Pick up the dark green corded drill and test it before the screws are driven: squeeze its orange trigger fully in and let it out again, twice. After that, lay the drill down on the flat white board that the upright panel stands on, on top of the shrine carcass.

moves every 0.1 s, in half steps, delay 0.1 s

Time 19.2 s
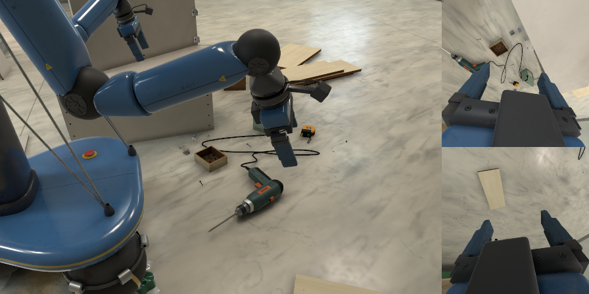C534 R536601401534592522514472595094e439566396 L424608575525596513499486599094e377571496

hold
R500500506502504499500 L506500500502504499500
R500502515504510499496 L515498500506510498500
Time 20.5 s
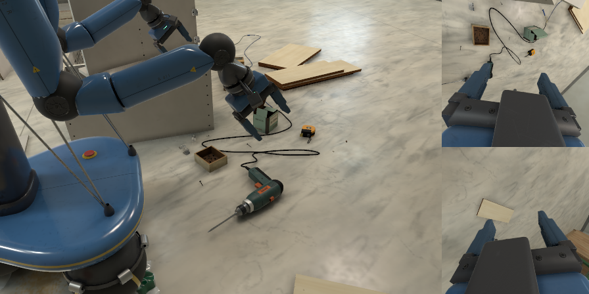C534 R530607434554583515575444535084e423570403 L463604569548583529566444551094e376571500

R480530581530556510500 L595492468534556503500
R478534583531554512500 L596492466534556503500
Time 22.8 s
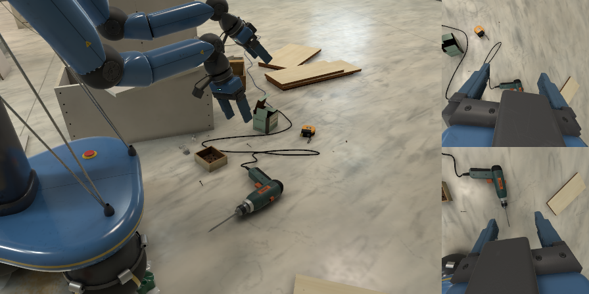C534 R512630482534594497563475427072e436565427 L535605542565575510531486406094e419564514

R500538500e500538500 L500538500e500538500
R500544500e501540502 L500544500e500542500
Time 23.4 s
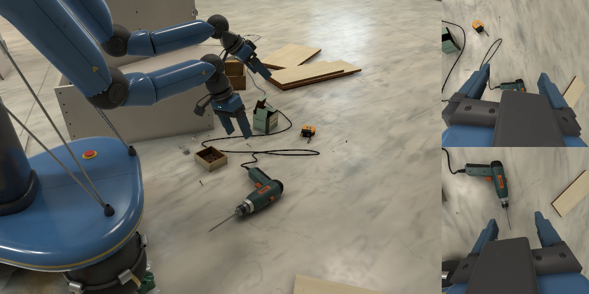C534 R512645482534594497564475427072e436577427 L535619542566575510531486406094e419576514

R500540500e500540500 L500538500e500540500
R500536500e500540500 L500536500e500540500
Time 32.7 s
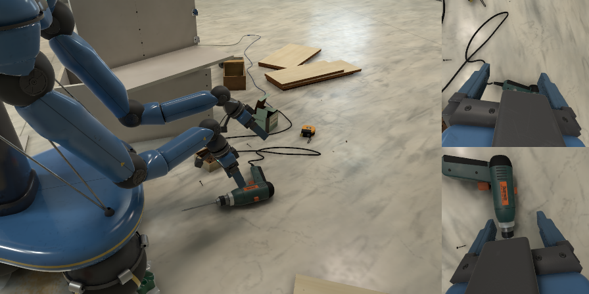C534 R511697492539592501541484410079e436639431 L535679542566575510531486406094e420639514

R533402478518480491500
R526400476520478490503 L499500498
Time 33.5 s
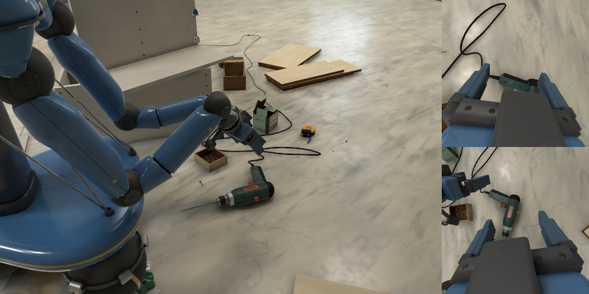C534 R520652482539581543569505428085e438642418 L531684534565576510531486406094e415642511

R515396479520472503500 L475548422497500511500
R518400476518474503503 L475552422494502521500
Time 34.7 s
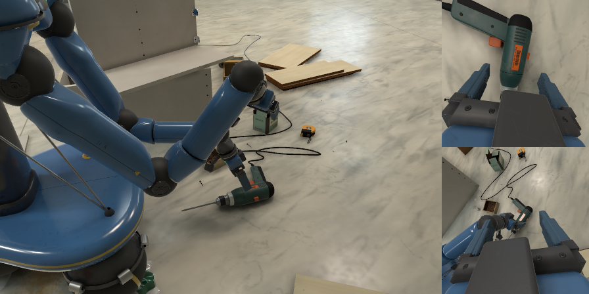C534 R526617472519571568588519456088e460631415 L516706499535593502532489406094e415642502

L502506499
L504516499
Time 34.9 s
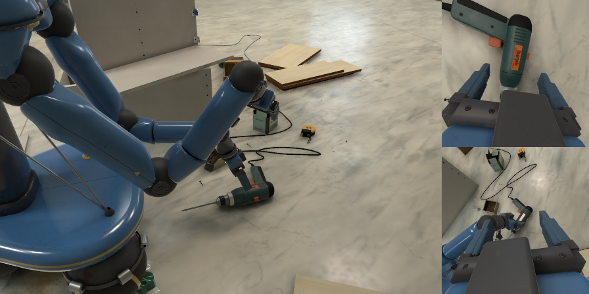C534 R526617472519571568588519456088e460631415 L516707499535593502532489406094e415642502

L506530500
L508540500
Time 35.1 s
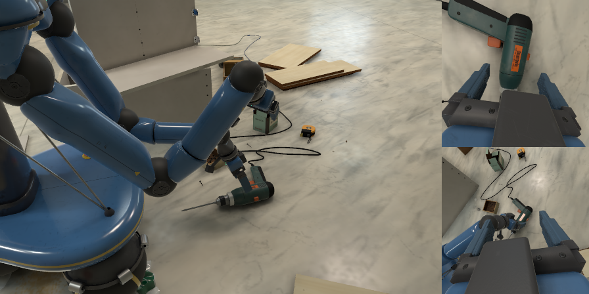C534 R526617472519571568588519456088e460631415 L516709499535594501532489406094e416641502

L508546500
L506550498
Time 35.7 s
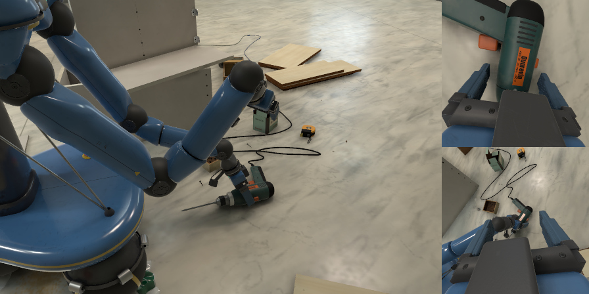C534 R526617472519571568588519456088e460631415 L518725499535594501532489406094e424638502

L500508500
hold
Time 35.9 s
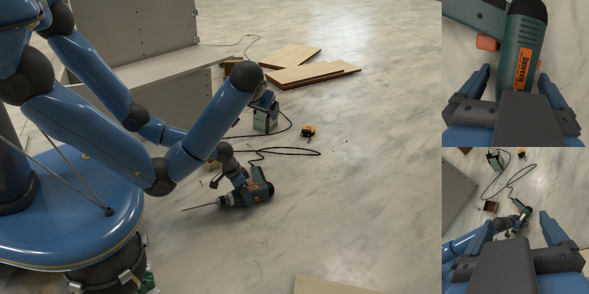C534 R526617472519571568588519456088e460631415 L519727499535593501532489406094e426637502

L500500500
hold
L500500500502500499460
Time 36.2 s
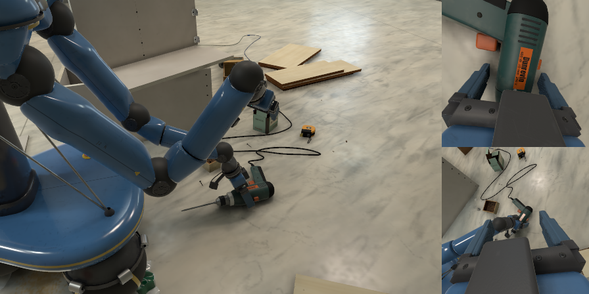C534 R526617472519571568588519456088e460631415 L519727499536593501532489406094e426637502

L500498500502500499460
L500498500500500500460
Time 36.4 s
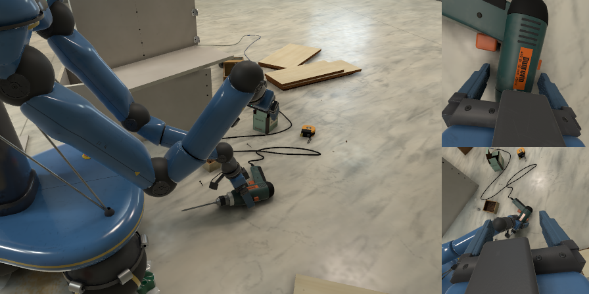C534 R526617472519571568588519456088e460631415 L519727499536593502532490406094e426637501

hold
L500500500500500500460
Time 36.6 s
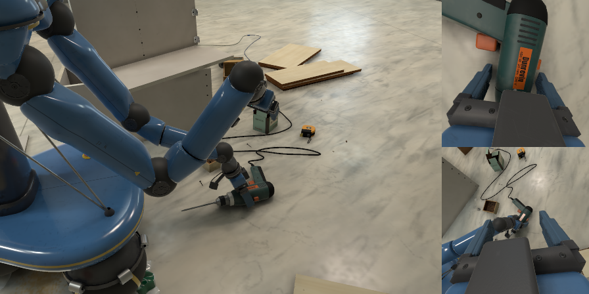C534 R526617472519571568588519456088e460631415 L519727499536593502532490406078e426637501

L500500500500500500460
L498500501500500500490
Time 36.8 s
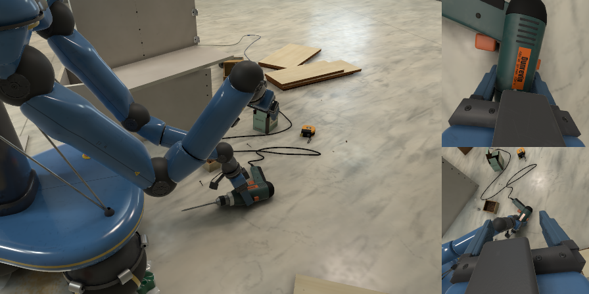C534 R526617472519571568588519456088e460631415 L519727499536593502532490406062e426637501

L498500501500500500490
L500500500498500501490
L500498500494500502500
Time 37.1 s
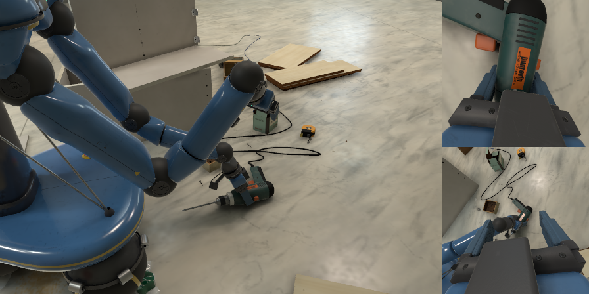C534 R526617472519571568588519456088e460631415 L519727499536593502532490406062e426637501

L500494500491502505500
L502482499488506508500
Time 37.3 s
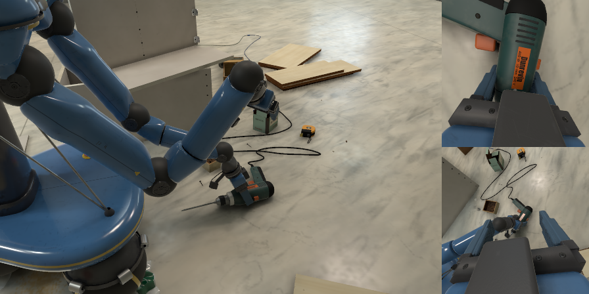C534 R526617472519571568588519456088e460631415 L519727499535594501531489406062e426637502

L502466501485510506500
L506434519494512502500
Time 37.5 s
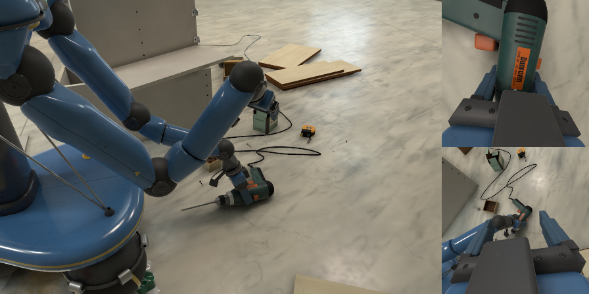C534 R526617472519571568588519456088e460631415 L518726499532595496530486406061e427636503

L505408538507516494500
L501400560520516490490
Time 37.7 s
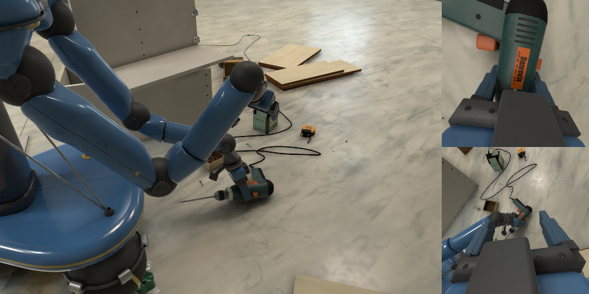C534 R526617472519571568588519456088e460631415 L518721501530595492527483405060e425637504

L496404572526516490490
L492408579530518489490
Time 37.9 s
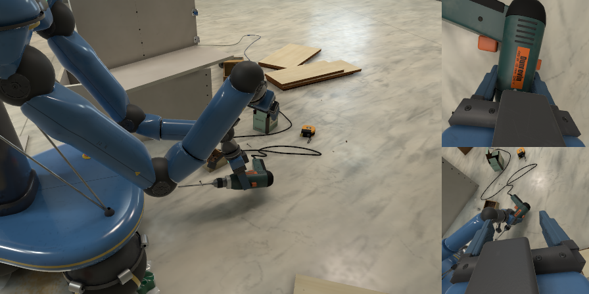C534 R526617472519571568588519456088e460631415 L517711507531595496521489403060e420640505

R499498502 L488410581533520490500
R495498512 L484402580535520492500
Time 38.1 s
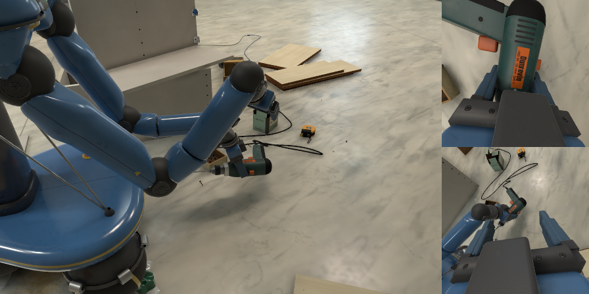C534 R526617472519571568588519456088e460631415 L515702515534594503514498401060e416642507

R493498525502500501500 L479400579536518494500
R487496548 L476404576534518496500
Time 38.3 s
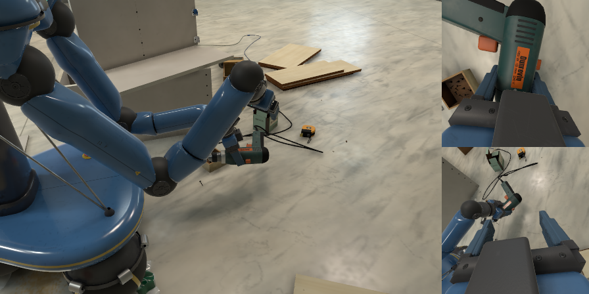C534 R526617473519571568588519456088e460631416 L513693524535593511506510401060e413643507

R480496573501498504500 L472408575535518500500
R472496591 L468404570535520500500
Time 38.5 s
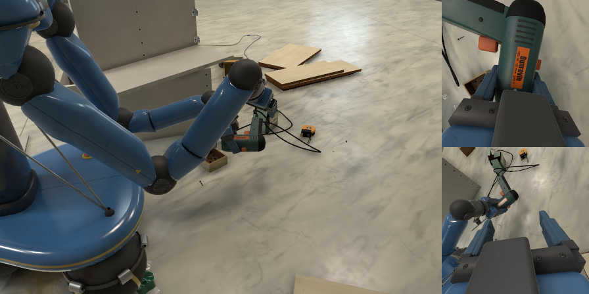C534 R524617478518570569588520456088e459631418 L509684532536591519499521402060e410644508

R469496601502500501500 L461402568534520501500
R466492604502500501500 L458402562532520503500
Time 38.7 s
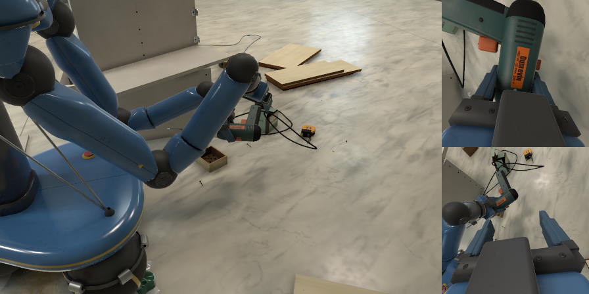C534 R523617486517571569588521457088e459630423 L507678538536590526493530405060e409644509

R466492604502500501500 L455400559531518506500
R466494606 L451402554529520506500
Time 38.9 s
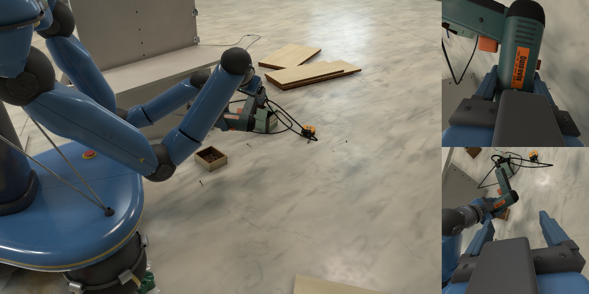C534 R518617500516570569588523457088e458629429 L501666546536587534482542411060e407645510

R468494605 L449404552527520507500
R470492605502500501500 L445404554527520507500
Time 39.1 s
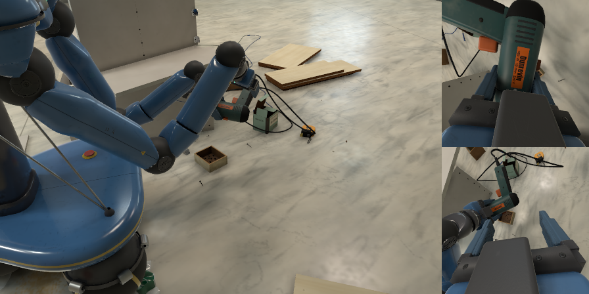C534 R514616512516570570587523457088e456627435 L495657552535585539473549417060e406645511

R471492606503498503500 L444406552525520507500
R468492605503498503500 L449416548523518506500
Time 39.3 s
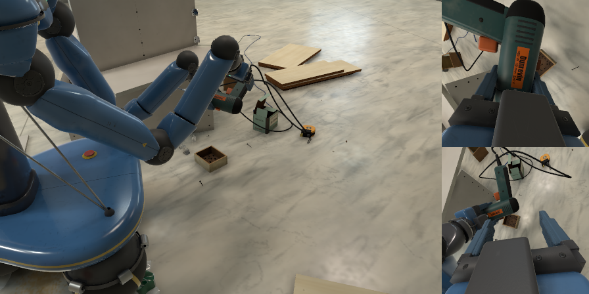C534 R511616524515570570587524458088e455624441 L489648557534584543463554424060e406645512

R465494602505500503500 L457428544520516505500
R464496592506500505500 L468444532515510502500
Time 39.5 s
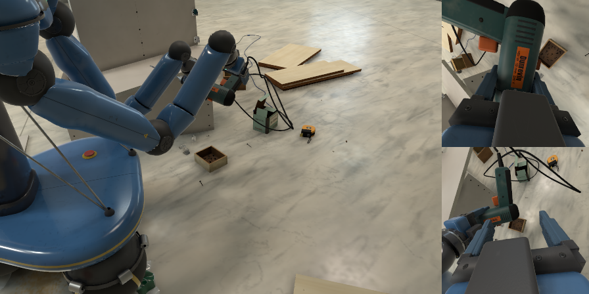C534 R508615536513569571587525458088e454621447 L483641563534582546455557431060e406644514

R466496575504500505500 L481462520510506497500
R474494553503498503500 L492474509
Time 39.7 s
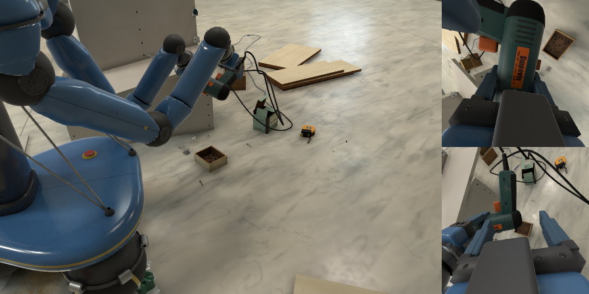C534 R503615546512569572587528459088e453618452 L479636566533581548450558436060e407644515

R484496532 L497484503505500494500
R493498512
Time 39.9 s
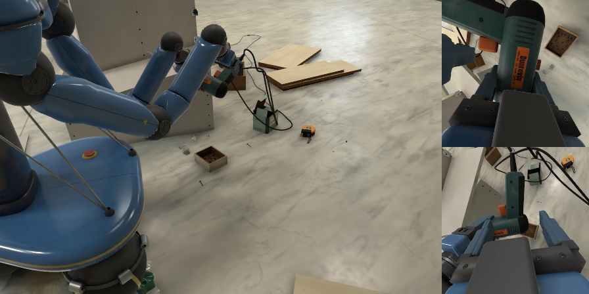C534 R500615553511568572587529460088e452615456 L478634568534580549449559438060e407644516

hold
hold
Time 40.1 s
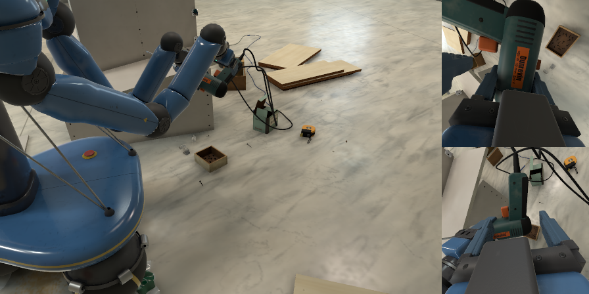C534 R499615555510568573587530460088e452615456 L478634568534580550449560438060e407644515

L501488498502500493500
hold
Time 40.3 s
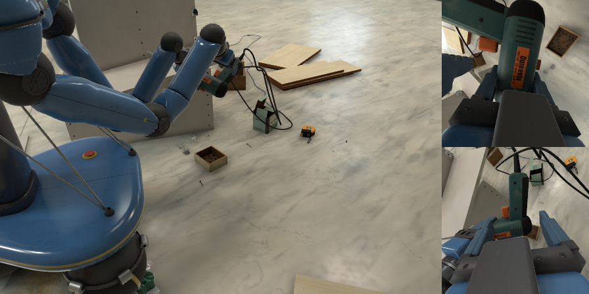C534 R499615555510568573587530460088e452615456 L478634568534580550449560438060e407644515

R499496498 L499490498
R499494498
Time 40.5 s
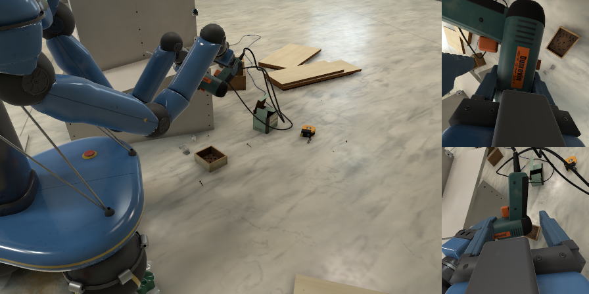C534 R500615555510568573587530460088e452615456 L478634568534580550450561438060e407644515

L499490498502500493500
hold
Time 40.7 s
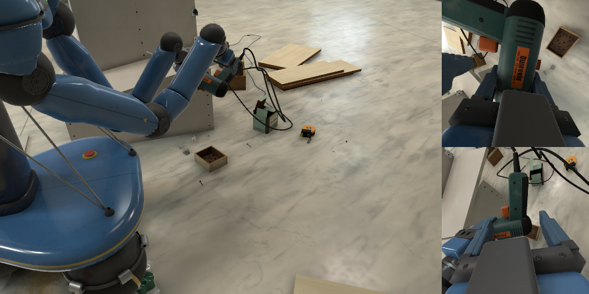C534 R500615555510568573587530460088e452615456 L478634568534580550450561438060e407644515

hold
hold
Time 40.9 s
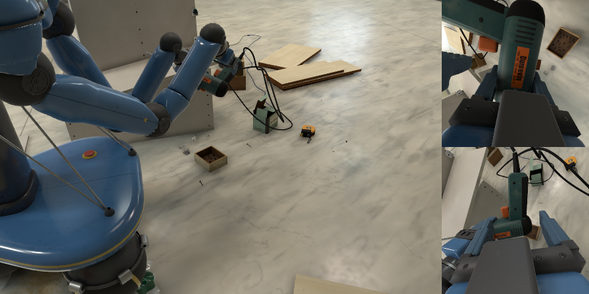C534 R500615555510568573587530460088e452615456 L478634568535579550450561438060e406644515

hold
hold
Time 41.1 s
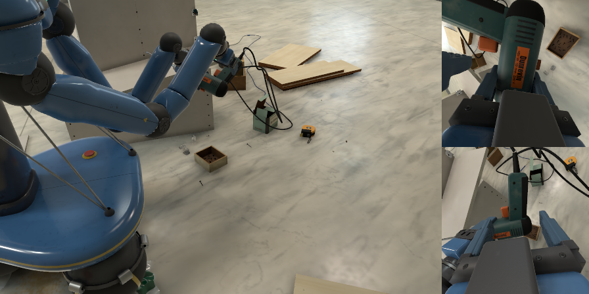C534 R500615555510568573587530460088e452615456 L478634568535579550450561438060e406644515

hold
hold
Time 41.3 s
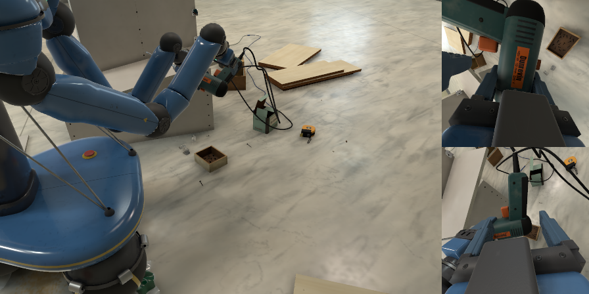C534 R500615555510568573587530460088e452615456 L478634568535579550450561438060e406644515

hold
hold
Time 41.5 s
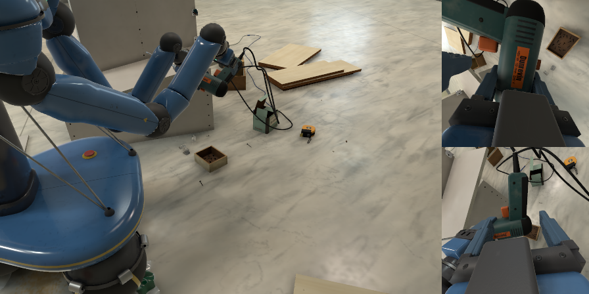C534 R500615555510568573587530460088e452615456 L478634568535579550450561438060e406644515

hold
hold
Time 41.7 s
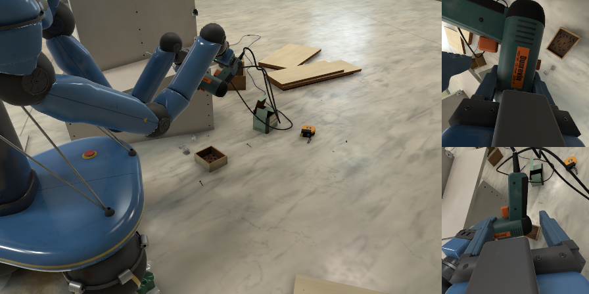C534 R500615555510568573587530460088e452615456 L478634568535579550450561438060e406644515

hold
hold
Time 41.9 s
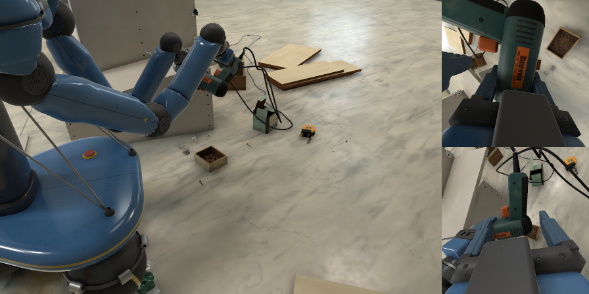C534 R500615555510568573587530460088e452615456 L478634568535579550450561438060e406644515

R501502504501500502500
R503508510499498502500
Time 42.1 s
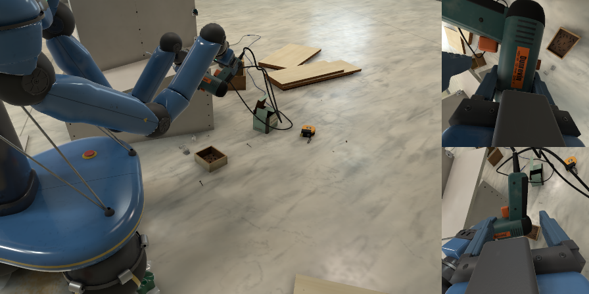C534 R500615555510568573587530460088e452615456 L478634568535579550450561438060e406644515

R506516521497496505500
R506522529496494507500
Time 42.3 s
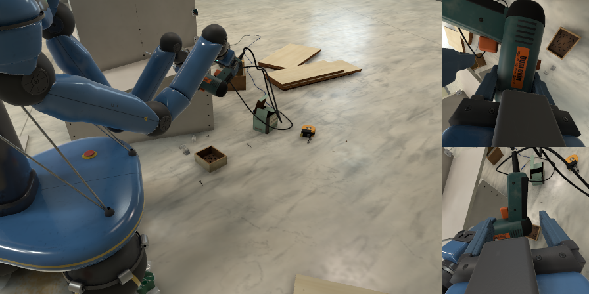C534 R500616556509569572587531461088e452614457 L478634568535579550450561438060e406644515

R505526532494494508500
R505526532495496506500
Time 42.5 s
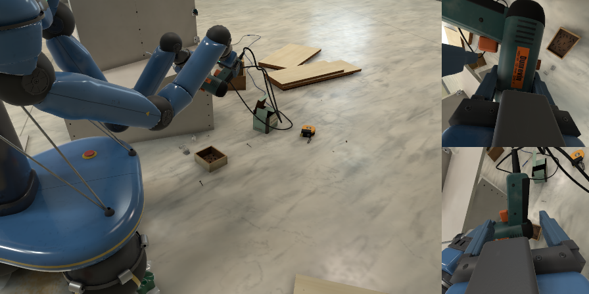C534 R501620560504570571587533462088e454610459 L478634568535579550450561438060e406644515

R503528532499496502500
R502528529
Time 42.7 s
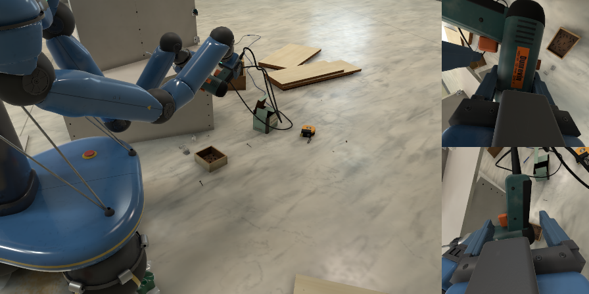C534 R502623564502572570586534463088e455606461 L478634568535579550450561438060e406644515

R501526525
R500522523
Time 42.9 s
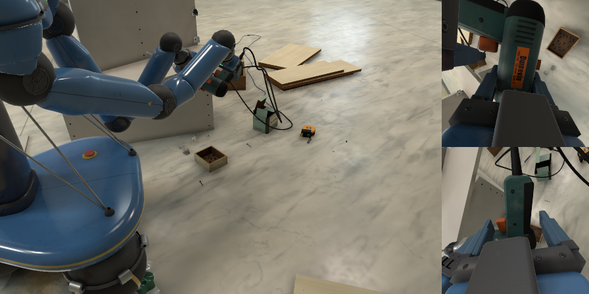C534 R502626567501572570587534464088e455604463 L478634568535579550450561438060e406644515

R499516519
R500508513
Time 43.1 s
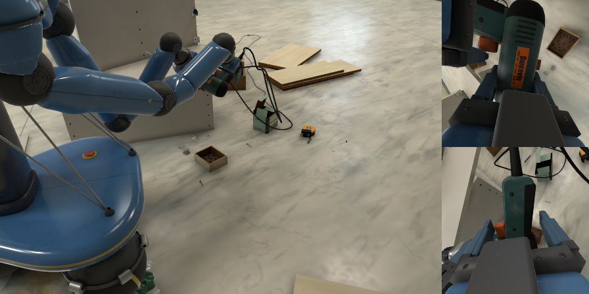C534 R502629570501572570587534464088e455602464 L478634568535579550450561438060e406644515

hold
hold
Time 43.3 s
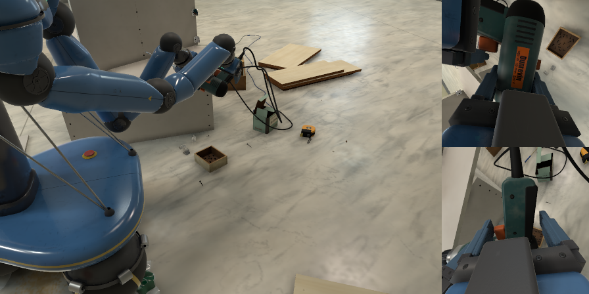C534 R502630571501571570587534464088e455601465 L478634568535579550450561438060e406644515

R498498499500500500460
R498498499500500500460
R500498500500500500460
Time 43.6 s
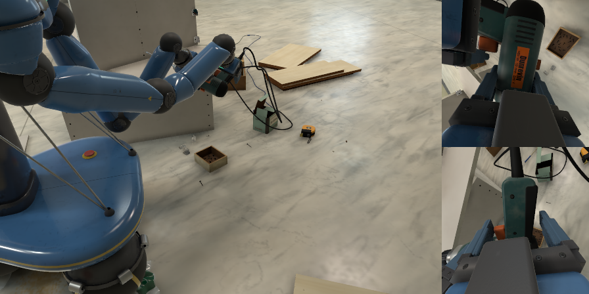C534 R502630571501571570587534464088e455601465 L478634568535579550450561438060e406644515

R500498500500500500460
R501496498500500500460
